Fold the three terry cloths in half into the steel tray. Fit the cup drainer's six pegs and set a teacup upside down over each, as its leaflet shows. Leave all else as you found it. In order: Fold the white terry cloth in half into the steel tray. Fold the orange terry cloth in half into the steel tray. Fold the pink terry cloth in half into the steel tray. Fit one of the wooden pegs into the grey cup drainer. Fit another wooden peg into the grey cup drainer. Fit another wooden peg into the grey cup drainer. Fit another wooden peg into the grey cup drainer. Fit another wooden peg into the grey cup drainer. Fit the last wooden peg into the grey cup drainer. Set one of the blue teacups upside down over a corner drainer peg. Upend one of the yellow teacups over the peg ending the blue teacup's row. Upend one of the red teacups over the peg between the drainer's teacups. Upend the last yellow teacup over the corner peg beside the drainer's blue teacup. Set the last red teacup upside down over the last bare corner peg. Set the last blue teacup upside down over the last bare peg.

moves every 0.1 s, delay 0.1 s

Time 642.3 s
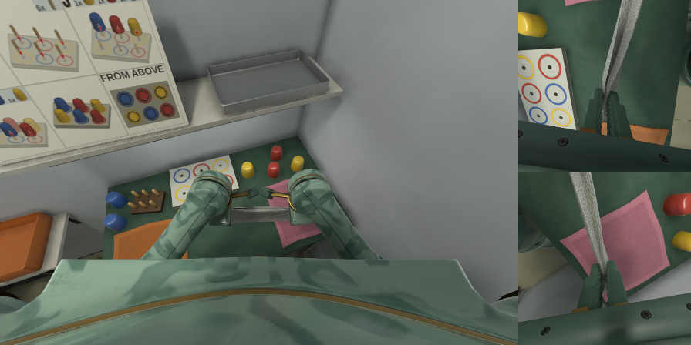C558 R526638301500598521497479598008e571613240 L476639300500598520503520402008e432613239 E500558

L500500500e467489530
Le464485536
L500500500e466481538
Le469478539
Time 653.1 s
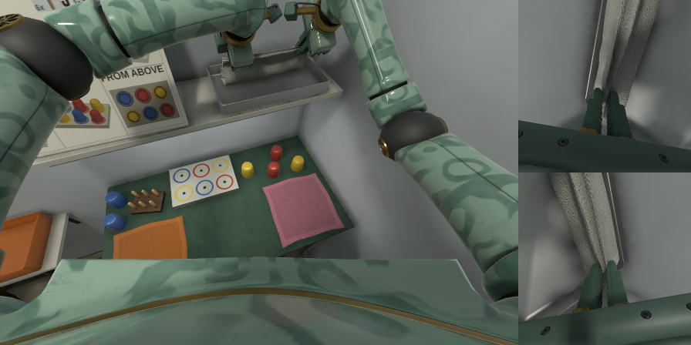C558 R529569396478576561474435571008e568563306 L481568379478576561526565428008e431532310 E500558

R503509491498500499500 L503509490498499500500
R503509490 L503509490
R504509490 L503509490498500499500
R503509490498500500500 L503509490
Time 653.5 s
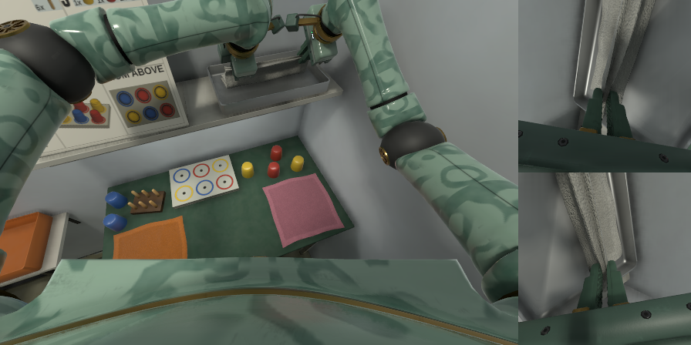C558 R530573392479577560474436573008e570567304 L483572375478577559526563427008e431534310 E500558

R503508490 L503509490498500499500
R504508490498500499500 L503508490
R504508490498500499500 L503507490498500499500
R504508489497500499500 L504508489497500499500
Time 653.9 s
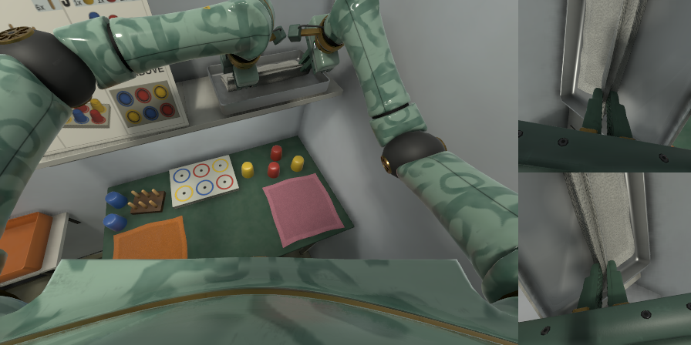C558 R532577388479579558473438574008e573571302 L484576371479579558527561426008e430535310 E500558

R503507489497500499500e500507496 L504508489497500499500
R503506491498500499500 L503506490497500500500
R503505493498500499500 L502505491498500500500
R502504494498500499500 L502504493498500499500
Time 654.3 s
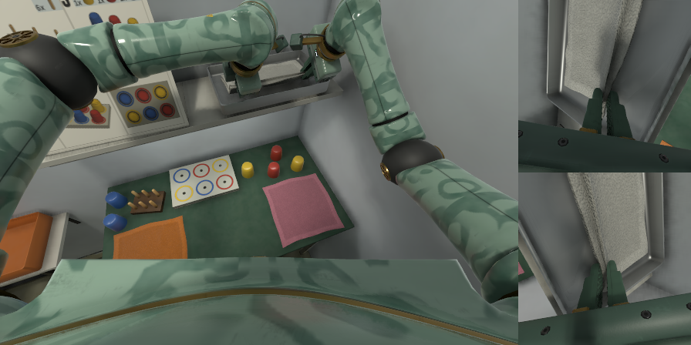C558 R533580384480581555473441576008e574574300 L486579367480581555528558424008e430536310 E500558

R502503495 L501502496
L500500498
L500500498
L500500499
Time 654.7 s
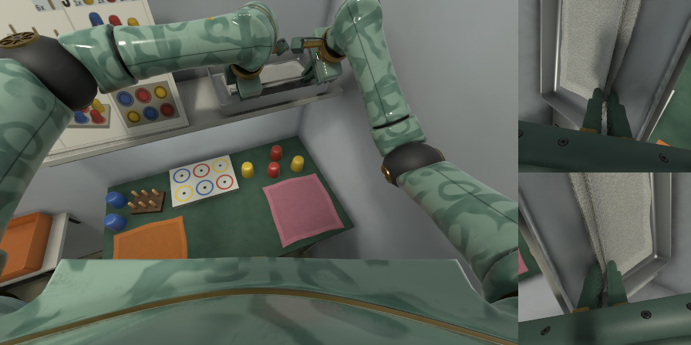C558 R534581383480582554472442577008e574575299 L486580366481582554528557423008e430537310 E500558

hold
R500500499499500500520 L500499499500500500520
L500499499
hold
hold
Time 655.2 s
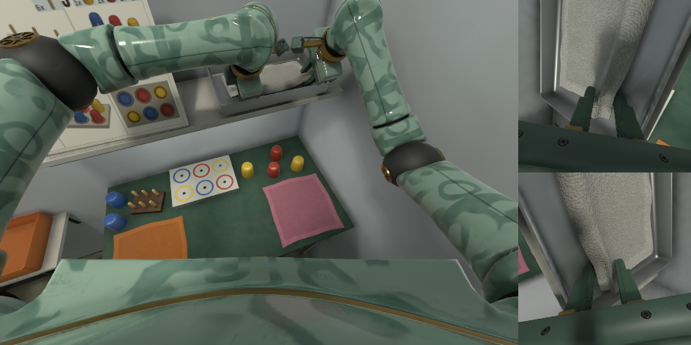C558 R534581383480582554472443577028e574575299 L486580366481582554528557423028e430537310 E500558

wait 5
L500499499
hold
hold
hold
R500497498 L501498498
R501495497 L501496497
R501493496501500500500 L502494496
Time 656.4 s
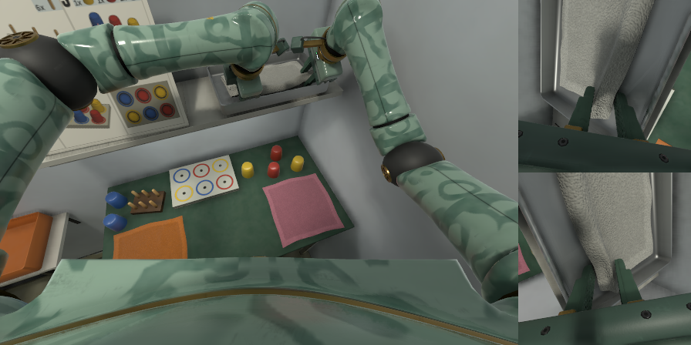C558 R534581382480582553472443577028e574575300 L486580365481582554528557423028e430536310 E500558

R501492495 L502492495
R502490493501500500500 L502490493501500501500
R502488492 L502489492
R502487491 L503488491
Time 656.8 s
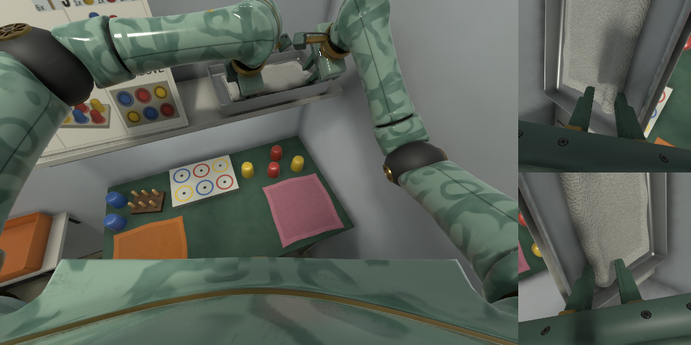C558 R535577380480581555472442577028e575575299 L487577363480582554528558423028e430534310 E500558

R502486491501500500500 L503486491501500500500
R502485490502500501500 L502485490502500501500
R502485489503500501500 L501485488503500501503
R501485486503500501500 L501485486504500501500
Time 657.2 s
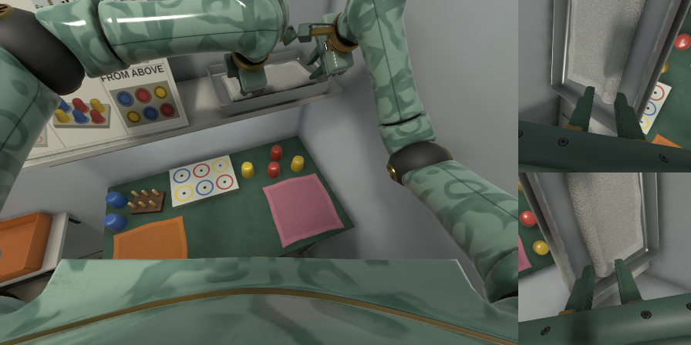C558 R536571376480580556473440575028e577574299 L488571359480581556527559424028e430529310 E500558

R499485483504500501508 L501485484504499502507
R499485480505500502500e504506495 L500486481504499502500
R499487479505500502512 L499487478505500502506
R498491480505500502500 L497490479505500502500
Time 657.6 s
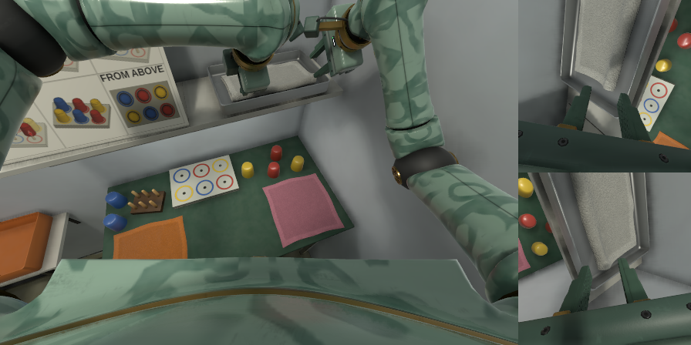C558 R536565369478576561474435571036e580576298 L489565353478576561526565428036e430522309 E500558

R497493481504500501503 L497493482504500502503
R498496485503500501500 L498496486503500501500
R498497490 L499497489502500501500
R499498495 L499498494
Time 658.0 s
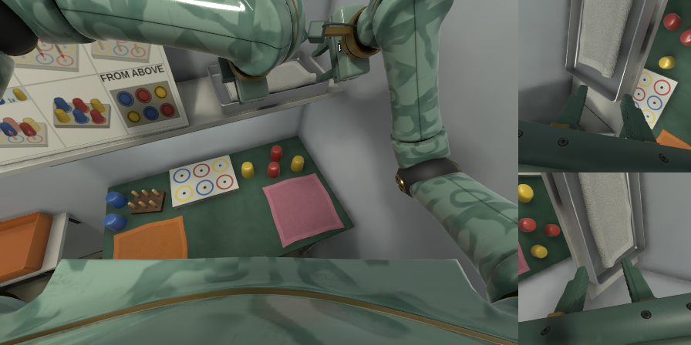C558 R535562362477571566476430567045e582579295 L488562345476571566524570433045e430516308 E500558

R499499498
hold
hold
R498503495501500500500 L498503496
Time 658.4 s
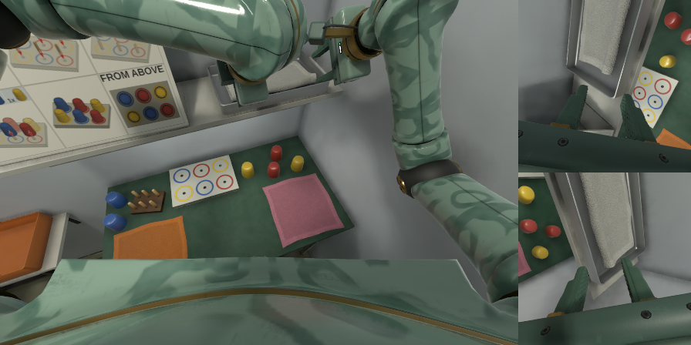C558 R535561360477571566476430567045e583579295 L488561343476571566524571433045e430514307 E500558

R496506490501501501503 L496506492501501500500
R494510485501502501500e497513491 L493510488502502500500
R492513482502503500500 L490513486502503500504
R489519477502503500500 L487518483502503500500
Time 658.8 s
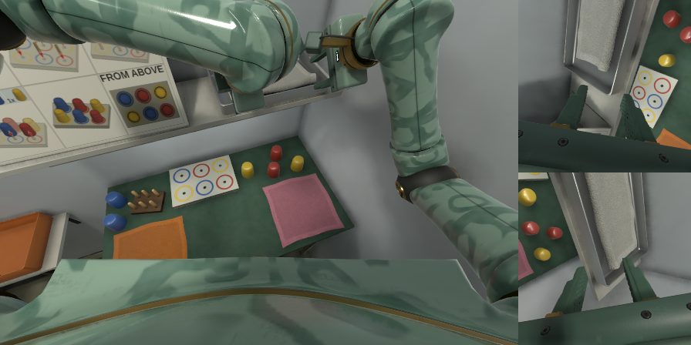C558 R533564357477570568478428566048e582582292 L486564340477570568523572434045e428515307 E500558

R488522474502504501500 L486522481501504501503
R488525473501505501500 L487525481500505501500e487517501
R489528474499505500503e492521480 L488527483499505500500
R490531477496505499500e489520481 L488530486496505499500
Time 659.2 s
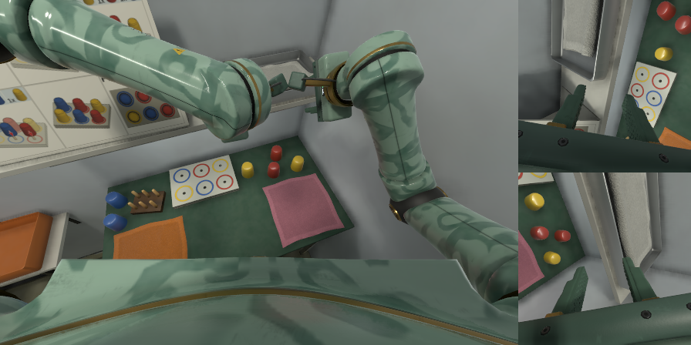C558 R529573346481567571483426565048e581591285 L480573333481568571518573434050e422519307 E500558

R491532478493506499500e488517482 L488533488493506499500
R492534479492507499500e488516482 L490535490492507499500
R492535480492507499500 L491535491492507499500
R492536481492506499500 L491535491493506499500
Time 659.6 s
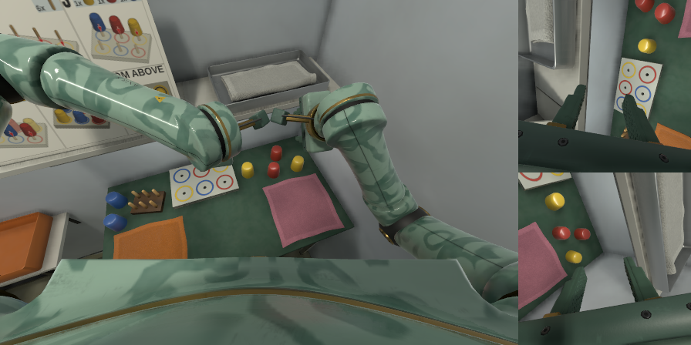C558 R525588336488573567488432572051e577599276 L476588328488574566513567427050e414533306 E500558

R492536480492506499500 L491534491493506499500
R492535480492507499500 L491534492492507499500
R492533480492507499500 L491533492492507499500
R492532479490507499500 L491532492490508500500
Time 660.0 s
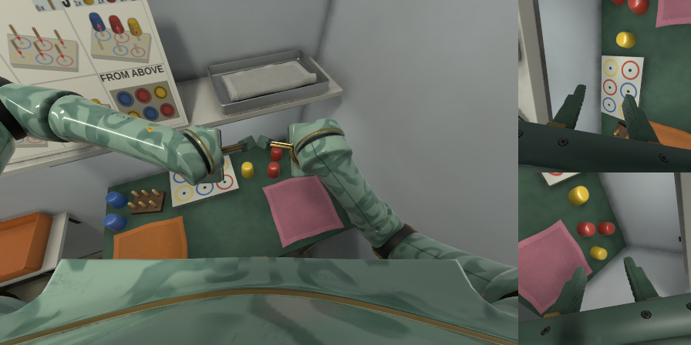C558 R521603328495581559495441581051e573605268 L472603324495581558506558419050e404545302 E500558

R492531479488507501500 L492531492488508501500
R491531479487508502500 L492531493487508501500
R491530479486508501500 L493529493487508502500
R491529479486508501500 L492528493487508502500
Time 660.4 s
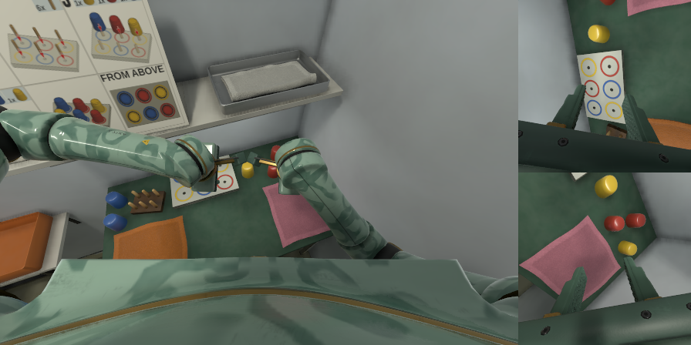C558 R518617319500590544505456590051e565609258 L468617321500590543496543410050e398552296 E500558

R491529478487508502500 L492528492487508501500
R490528478487508502500e484503483 L492528492486508501500
R491527479487508502500e485502485 L493528493487508502500
R492524481488507501500e487501488 L493524494489508502500
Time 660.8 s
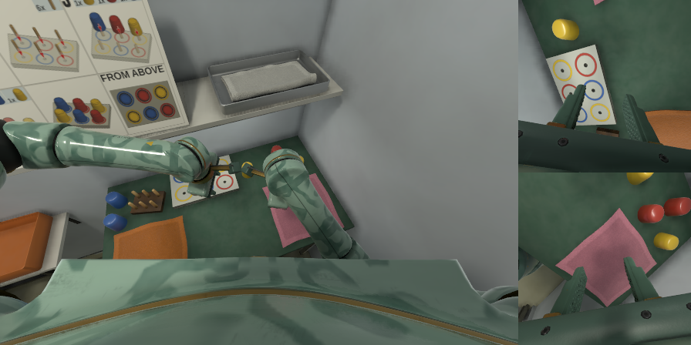C558 R513630310502597525517475595051e556612250 L465630318503597524484524404050e396555294 E500558

R493520484490506501500 L494519495490506501500
R495514488493505501500 L496514496493504501500
R497510492495503501500e500500499 L498510497495503501500
R498505496e503500502 L499505498
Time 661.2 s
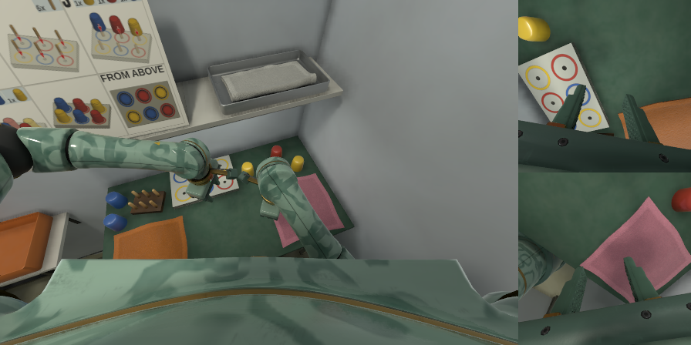C558 R510639303502600510526490596051e552612245 L462639315502600509474509404050e397558294 E500558

Re502500502
hold
hold
Re504500503
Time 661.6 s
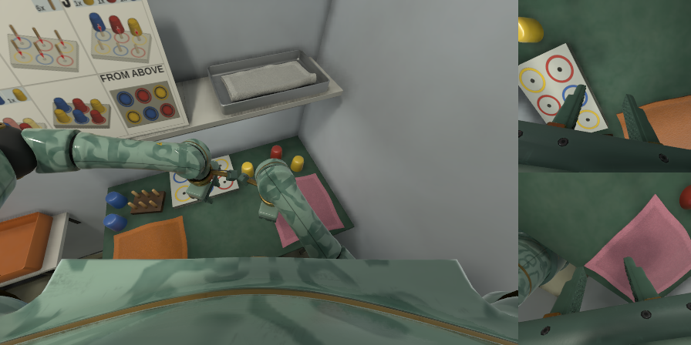C558 R510641302502600507527492596051e553612246 L462640315502600507473507404050e397558294 E500558

Re511499509
Re515499513
hold
hold
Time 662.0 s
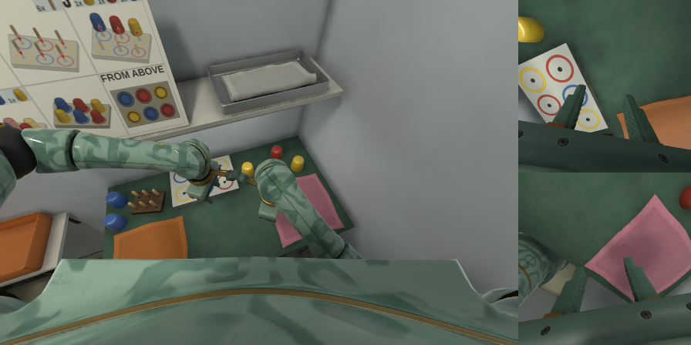C558 R510641302502600508527492596051e557612249 L462640315502600507473507404050e397558294 E500558

hold
B500500501
B500501508
B499502519
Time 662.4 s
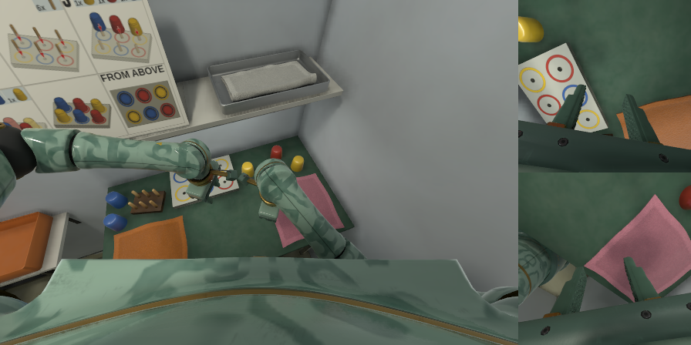C558 R510640302502600507527492596051e557612250 L462640315502600507473507404050e397558294 E500558

B498503530
B498504540
B497505550
B497505558
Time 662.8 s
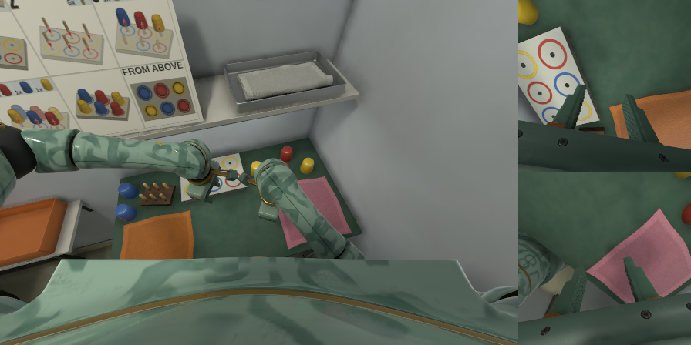C558 R510640302502600507527492596051e557612250 L462640315502600507473507404050e397558294 E500558

B497506566
B496507571
B495507575
B495507578
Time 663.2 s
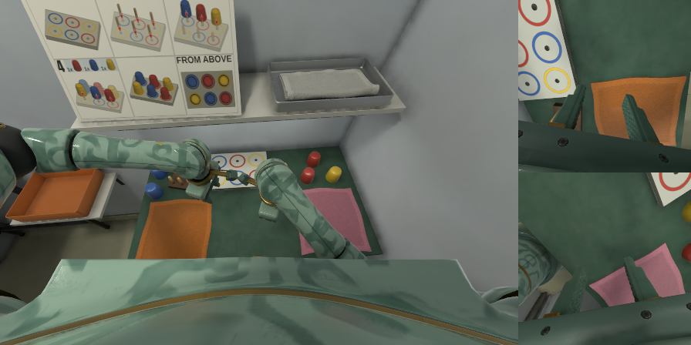C558 R510640302502600507527492596051e557612250 L462640315502600507473507404050e397558293 E500558

B496507579
B496507577
B496507575
B496507571
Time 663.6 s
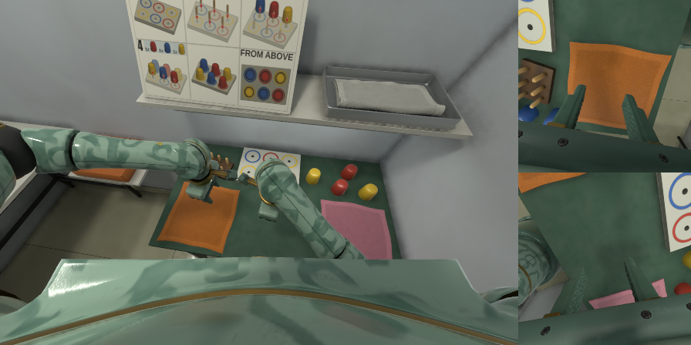C558 R510640302502600507527492596051e557612250 L462640315502600507473507404050e397558294 E500558

B496506564
B497505557
B498505549
B498504539
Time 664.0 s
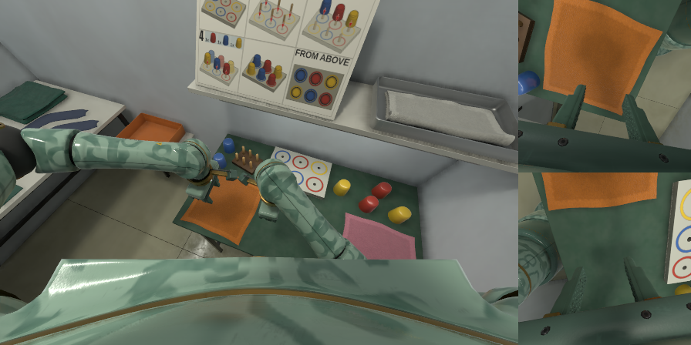C558 R510640302502600507527492596051e557612250 L462640315502600507473507404050e397558294 E500558

B498503529
B499502518
hold
hold
